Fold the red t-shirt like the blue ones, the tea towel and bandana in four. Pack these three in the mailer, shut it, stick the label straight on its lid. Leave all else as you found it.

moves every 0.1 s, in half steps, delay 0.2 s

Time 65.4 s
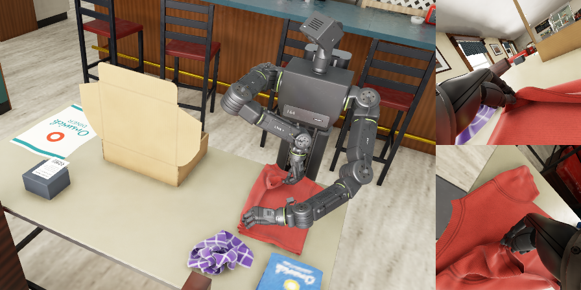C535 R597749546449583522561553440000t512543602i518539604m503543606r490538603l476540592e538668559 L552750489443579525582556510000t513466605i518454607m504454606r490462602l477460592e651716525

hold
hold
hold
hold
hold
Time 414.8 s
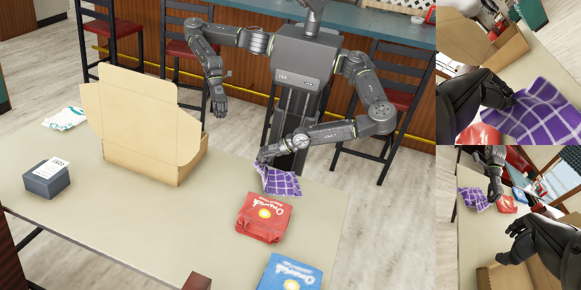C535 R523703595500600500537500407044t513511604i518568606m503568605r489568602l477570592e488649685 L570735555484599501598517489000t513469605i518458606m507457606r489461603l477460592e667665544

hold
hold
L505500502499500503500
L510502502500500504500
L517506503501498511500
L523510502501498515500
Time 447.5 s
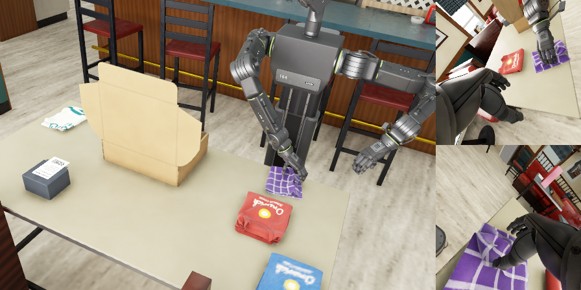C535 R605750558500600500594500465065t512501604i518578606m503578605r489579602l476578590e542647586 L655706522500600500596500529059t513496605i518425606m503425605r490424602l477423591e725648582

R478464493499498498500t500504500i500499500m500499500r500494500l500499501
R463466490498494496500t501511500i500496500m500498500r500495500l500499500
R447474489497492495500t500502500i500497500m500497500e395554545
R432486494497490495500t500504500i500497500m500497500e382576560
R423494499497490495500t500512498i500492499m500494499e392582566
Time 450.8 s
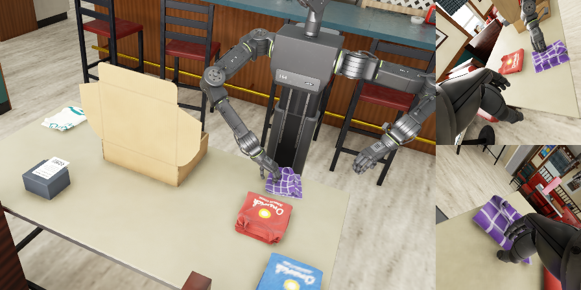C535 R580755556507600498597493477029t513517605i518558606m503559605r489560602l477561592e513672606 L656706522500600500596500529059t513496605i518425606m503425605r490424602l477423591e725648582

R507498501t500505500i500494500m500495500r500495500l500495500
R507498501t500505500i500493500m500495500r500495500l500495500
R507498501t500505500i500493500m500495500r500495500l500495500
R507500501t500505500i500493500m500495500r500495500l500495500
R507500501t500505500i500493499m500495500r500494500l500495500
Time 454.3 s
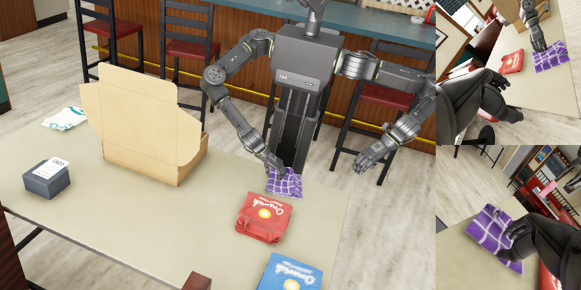C535 R585750556513599497596487477044t512511605i519567607m503568606r489568603l476567593e511672607 L656706522500600500596500529059t513496605i518425606m503425605r490424602l477423591e725648582

R511484512493500472500l501503499
R511486512493500472500
R508490512493500472500
R507494510493502472500
R508496507493500472500
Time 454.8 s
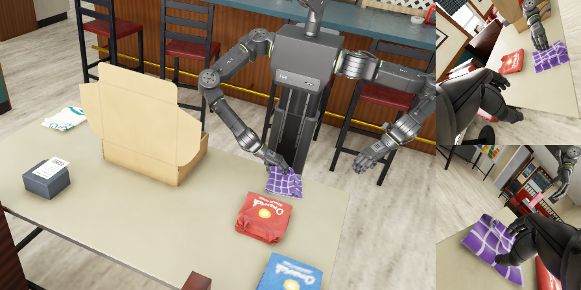C535 R588746558531595493592468479050t512508604i518571605m503571605r490571602l477573592e509681615 L656705522500600500596500529059t513496605i518425606m503425605r490424602l477423591e725648582

R509498504494500471500e511550535
R509500504494500471500e516548532
R509504504493500472500e520548530
R509504504493502472500e523548531
R509506504494500474500e526546525
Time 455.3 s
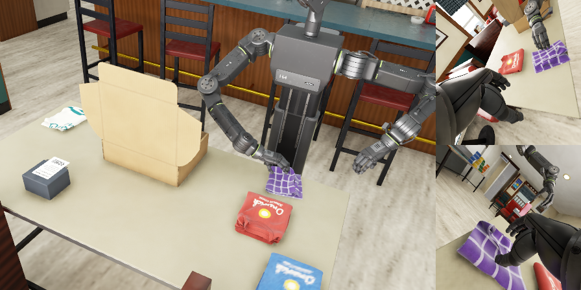C535 R590746559549587489584450480050t512508604i518571605m503571605r490571602l477573592e511691622 L656705522500600500596500529059t513496605i518425606m503425605r490424602l477423591e725648582

R508506503494500476500e526540520
R507506501494500480500
R505506502495500487500
R503502501498502492500
R501500502
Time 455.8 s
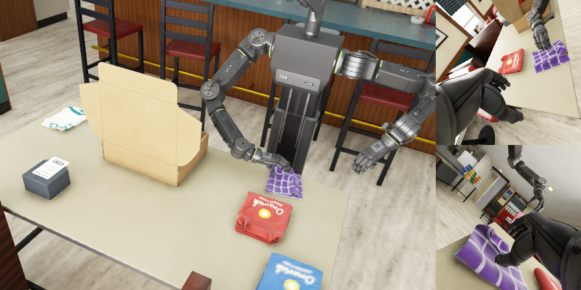C535 R592747559561578486576437482050t512508604i518571605m503571605r490571602l477573592e515699626 L656706522500600500596500529059t513496605i518425606m503425605r490424602l477423591e725648582

hold
hold
hold
R503502501
R506504499
R513508498
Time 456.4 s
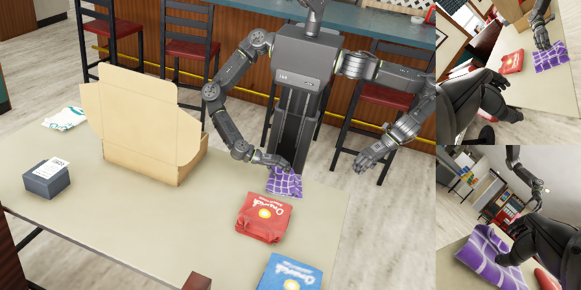C535 R592747559562577485575436482050t512508604i518571605m503571605r490571602l477573592e516700627 L656706522500600500596500529059t513496605i518425606m503425605r490424602l477423591e725648582

R516508496
R520506494
R521502492
R522500491
R522500491
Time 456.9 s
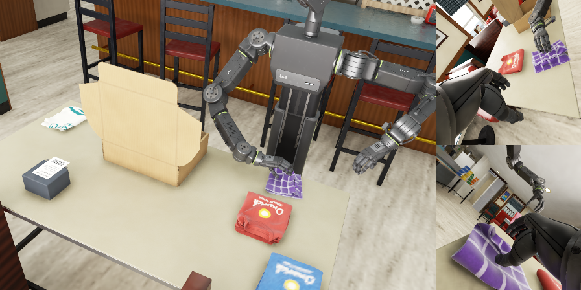C535 R595749558562577485575436482050t512508604i518571605m503571605r490571602l477573592e518701626 L656706522500600500596500529059t513496605i518425606m503425605r490424602l477423591e725648582

R525498492
R525498492
R525498492
R523498493
R520498494e514498484
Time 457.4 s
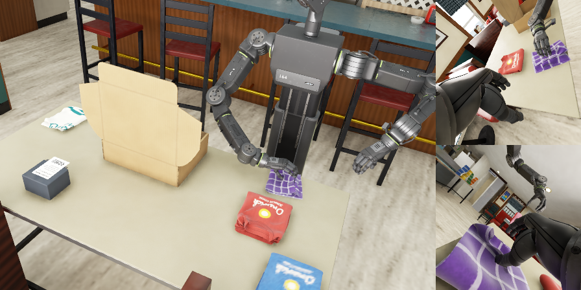C535 R600749555562577485575436482050t512508604i518571605m503571605r490571602l477573592e521702623 L656706522500600500596500529059t513496605i518425606m503425605r490424602l477423591e725648582

R515498495e511496486
R510498497
hold
hold
hold
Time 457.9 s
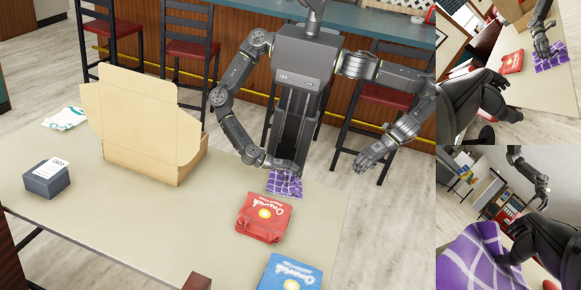C535 R604749554562577485575436482050t512508604i518571605m503571605r490571602l477573592e524702621 L656706522500600500596500529059t513496605i518425606m503425605r490424602l477423591e725648582

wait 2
R497500504499500503500t500506500i500495500m500495500r500495500l500494500
R496502505501500506500
R496504505502500508500m500495500r500495500
R496504505502500508500t500504500i500495500m500495500r500495500l500495500
R497502504501500506500t500504500i500495500m500495500r500495500l500495500
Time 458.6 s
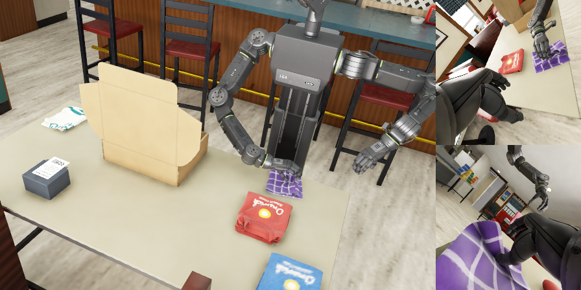C535 R604749554562577485575437482043t512511604i518567606m504567605r490568602l477568592e524701620 L656706522500600500596500529059t513496605i518425606m503425605r490424602l477423591e725648582

R496502505501498506500i500495500m500495500l500495500
R496502505501498506500t500504500i500494500m500495500r500495500l500495500
R495502503501500506500t500504500i500494500m500495500r500496500l500495500
R495502503501500506500i500494500m500495500r500496500l500495500
R495502503501500506500t500504500i500494500m500495500r500496500l500495500
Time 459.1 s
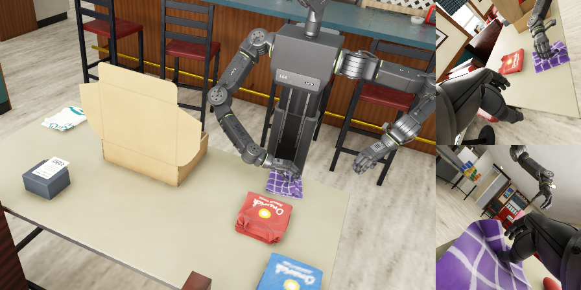C535 R603750554557581487579441481030t512517604i518559606m504560605r490561602l477561592e522699619 L656706522500600500596500529059t513496605i518425606m503425605r490424602l477423591e725648582

R495502503502500508500t500504500i500494500m500495500r500496500l500495500
R496502505502500508500t500504500i500494500m500495500r500496500l500495500
R495500503502500508500t500504500i500494500m500495500r500496500l500495500
R495500503501500506500t500504500i500494500m500495500r500496500l500495500
R495502503501500506500t500504500i500494500m500495500r500496500l500495500
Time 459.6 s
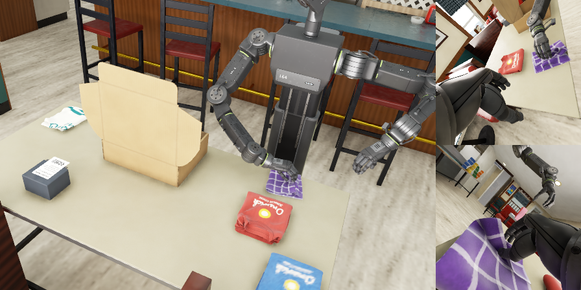C535 R602751555554584487581445481018t512522604i518551606m504553605r490555602l477554592e521698618 L656706522500600500596500529059t513496605i518425606m503425605r490424602l477423591e725648582

R496502505501500506500t500505500i500493499m500495500r500496500l500495500
R496502505t500505500i500493499m500495500r500496500l500495500
R496500505500500504500t500505500i500494498m500495500r500496500l501495500
Rt500505500m500495500r500496500l501495500
R498498501501500502500t500505500m500494500r500496500l501495500
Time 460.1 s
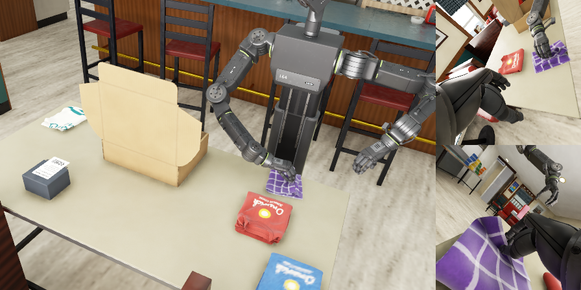C535 R601752555550586488584449480002t512529604i518541605m504545606r490549602l476545592e520696617 L656706522500600500596500529059t513496605i518425606m503425605r490424602l477423591e725648582

Rt500506500r500496500
Rt501507499r500495500l500498500
Rt501509499r500495500
Ri499500500m500498499r500495500
Rt502514496i499497499m500495498
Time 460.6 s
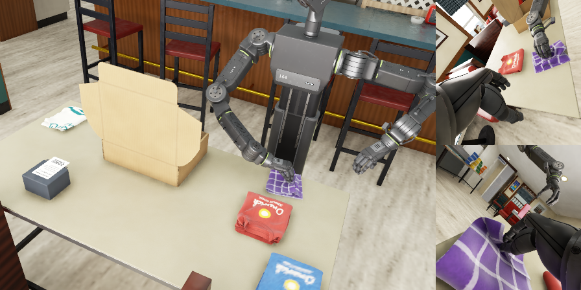C535 R601752555549587489584450480000t512531606i518541605m503540606r490543602l477540592e520696617 L656706522500600500596500529059t513496605i518425606m503425605r490424602l477423591e725648582

Rt503522491i499491496m501493496
Rt503527487i499487494m501491495
Rt503525488m501492495
hold
hold
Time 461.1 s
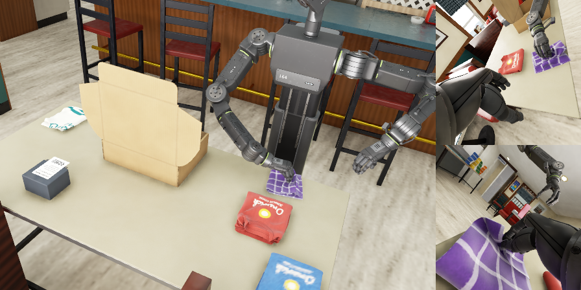C535 R601752555549587489584450480000t512536605i518542605m504539606r490538602l477540592e520696617 L656706522500600500596500529059t513496605i518425606m503425605r490424602l477423591e725648582

R497498504
hold
R499496503501500502500
R501494502500500504500
R504486500503500510500
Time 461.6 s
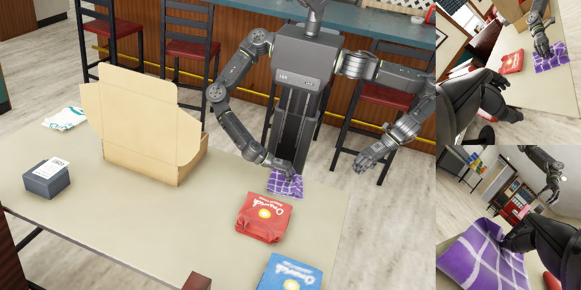C535 R601752555548587489584450480000t513536605i515543605m505539606r490538602l477540592e520695617 L656706522500600500596500529059t513496605i518425606m503425605r490424602l477423591e725648582

R507480501504500516500
R509474500505500522500
R512472501506500526500e491420442
R512472501506500529500
R513474498506500530500
